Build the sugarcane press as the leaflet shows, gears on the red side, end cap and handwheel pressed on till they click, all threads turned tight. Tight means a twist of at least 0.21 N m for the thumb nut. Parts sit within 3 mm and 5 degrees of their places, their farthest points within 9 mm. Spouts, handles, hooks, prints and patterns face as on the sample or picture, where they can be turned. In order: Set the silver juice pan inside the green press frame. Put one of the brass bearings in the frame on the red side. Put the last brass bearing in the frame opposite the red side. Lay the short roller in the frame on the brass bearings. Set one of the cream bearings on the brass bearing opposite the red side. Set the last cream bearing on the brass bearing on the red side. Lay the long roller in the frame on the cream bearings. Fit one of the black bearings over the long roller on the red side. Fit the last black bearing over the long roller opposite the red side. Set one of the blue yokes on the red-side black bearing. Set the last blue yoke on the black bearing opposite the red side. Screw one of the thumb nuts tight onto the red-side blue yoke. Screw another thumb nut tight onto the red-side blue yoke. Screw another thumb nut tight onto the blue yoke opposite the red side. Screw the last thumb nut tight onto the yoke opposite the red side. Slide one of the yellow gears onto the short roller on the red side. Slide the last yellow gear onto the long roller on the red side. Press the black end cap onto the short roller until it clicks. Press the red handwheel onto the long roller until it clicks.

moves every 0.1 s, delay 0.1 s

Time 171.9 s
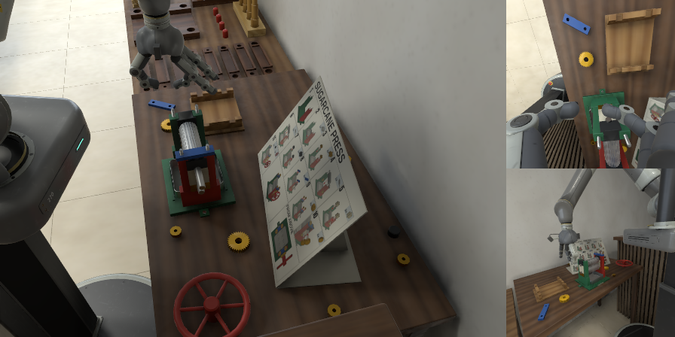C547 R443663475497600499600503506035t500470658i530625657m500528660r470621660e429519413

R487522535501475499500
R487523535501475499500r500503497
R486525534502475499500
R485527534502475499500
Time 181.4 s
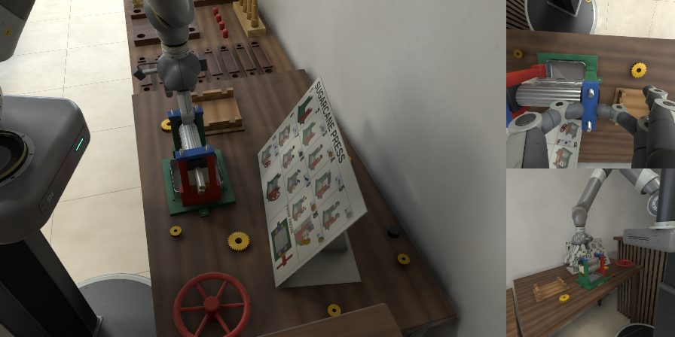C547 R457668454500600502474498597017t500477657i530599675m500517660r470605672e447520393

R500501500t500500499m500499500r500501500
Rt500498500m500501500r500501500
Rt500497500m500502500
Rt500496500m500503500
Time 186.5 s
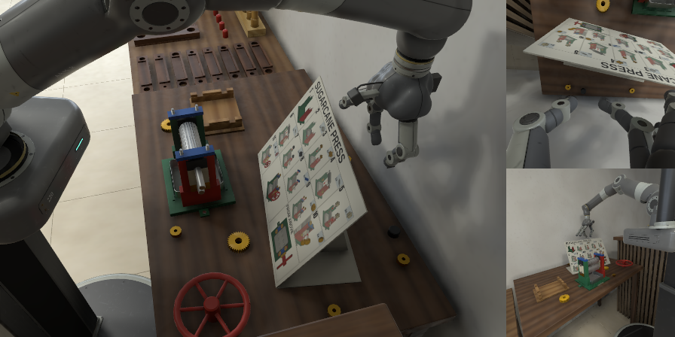C547 R565640393499600502474497597037t500465675i530623658m500525677r470624657e475545360

R528537470500501497500t500508498i500497503m500489497r500498502e516535489
R524542473501502496500t500502500i500500501m500502500r500501499
R520547478501503496500
R517549483501503495500t500499501
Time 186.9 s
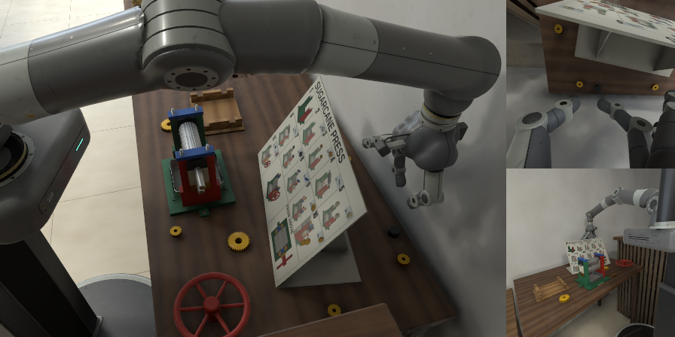C547 R577657380501600503476497597031t500469675i530624658m500524677r470623658e482561356

R513550488501502495500r500502498
R510548491501502496500
R509549494501502496500
R508549497501502496500
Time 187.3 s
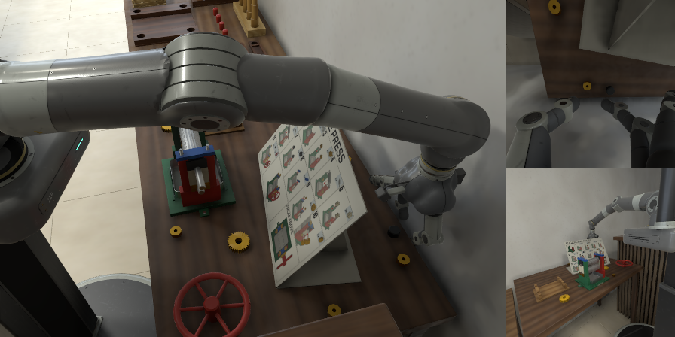C547 R583679374506600504479497598037t500468676i530624658m500529678r470623659e486575354

R506544499500502496500
R505535501500501497500
R503524502501501498500
R502515501
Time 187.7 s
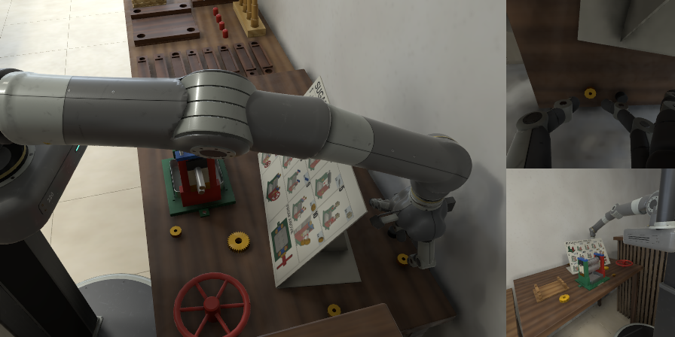C547 R585697374510599504481497598037t500468676i530624658m500529678r470623659e488589355

R501507500
R500504500500500499500
hold
hold
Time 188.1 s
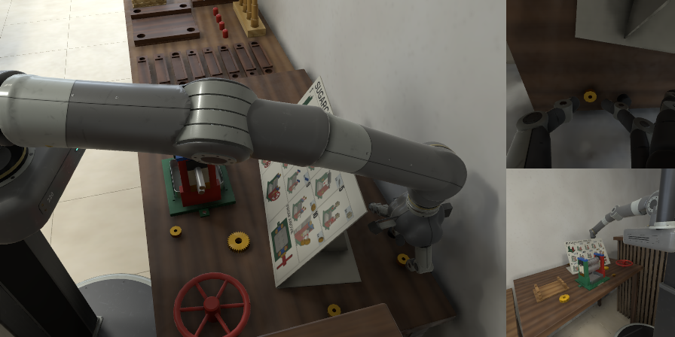C547 R586700374511599505482497598037t500468676i530624658m500529678r470623659e489592355

hold
R500505501500503500500
R501510502500506500500
R501513502
R501513501
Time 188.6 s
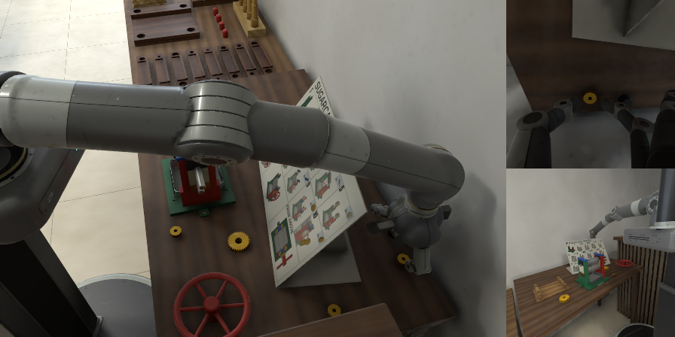C547 R586702374511599504486497599037t500468676i530624658m500529678r470623659e489594356

R501510500
R501506500
R500504500
R501502500
